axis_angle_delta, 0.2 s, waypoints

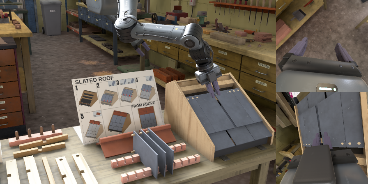R 216 -745 215, 41 -8 -91, -89 21 -41, 16. L 428 382 140, 55 -38 -74, -75 -61 -25, 94. Base. Camera -597 -1732 671, 39 85 -35, 91 -41 1

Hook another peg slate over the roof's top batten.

right position: -5.3 -0.8 -0.6; rotation: -0.68 0.70 0.23 6.3
left position: 0.0 0.0 0.0
base: 0.0 0.0 0.0
